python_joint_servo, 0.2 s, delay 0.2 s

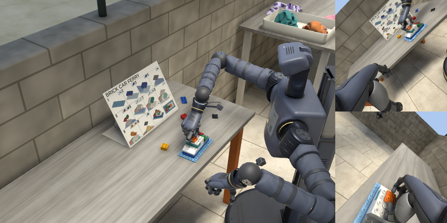R joints 97 36 -98 114 82 -47 22, 468 0 74, -1 4 -100, 48 88 3, 16, tips 17 25 107, 17 67 108, 6 45 63, -10 43 56, -22 42 51. L joints 110 106 -87 119 112 -78 -25, 356 420 162, 0 0 -100, -77 64 0, 77, tips 15 -1 124, 24 -93 125, 6 -92 125, -10 -41 66, -21 -40 60. Torso joints 505. Base. Camera 472 1349 1177, 7 -82 -57, -100 -9 0
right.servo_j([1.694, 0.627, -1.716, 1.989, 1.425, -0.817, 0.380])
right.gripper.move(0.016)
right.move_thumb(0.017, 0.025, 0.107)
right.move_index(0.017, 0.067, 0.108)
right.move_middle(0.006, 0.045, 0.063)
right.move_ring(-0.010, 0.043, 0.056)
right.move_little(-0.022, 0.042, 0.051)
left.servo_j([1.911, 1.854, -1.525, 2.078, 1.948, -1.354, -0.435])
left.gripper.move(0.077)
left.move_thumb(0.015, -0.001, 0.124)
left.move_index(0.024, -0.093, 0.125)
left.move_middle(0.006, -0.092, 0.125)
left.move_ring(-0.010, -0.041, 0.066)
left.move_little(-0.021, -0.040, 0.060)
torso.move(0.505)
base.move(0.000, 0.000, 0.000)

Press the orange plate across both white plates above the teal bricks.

right.servo_j([1.701, 0.628, -1.711, 1.994, 1.422, -0.822, 0.385])
right.gripper.move(0.022)
right.move_thumb(0.015, 0.021, 0.107)
right.move_index(0.016, 0.072, 0.108)
right.move_middle(0.006, 0.045, 0.064)
right.move_ring(-0.010, 0.043, 0.057)
left.gripper.move(0.076)
left.move_ring(-0.010, -0.041, 0.065)
